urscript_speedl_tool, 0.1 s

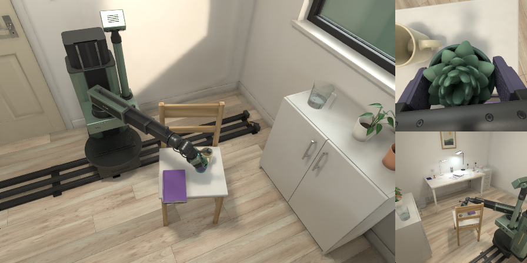R 91 1272 939, 50 86 9, 17 0 -99, 82. Base. Camera 1870, 4 73 68, 100 -6 0

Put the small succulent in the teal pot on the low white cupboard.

speedl(in_tool([0.054, 0.001, -0.095, 0.00, 0.22, 0.00]), a=5)
rq_move(59)
set_base([0.000, 0.000, 0.00])
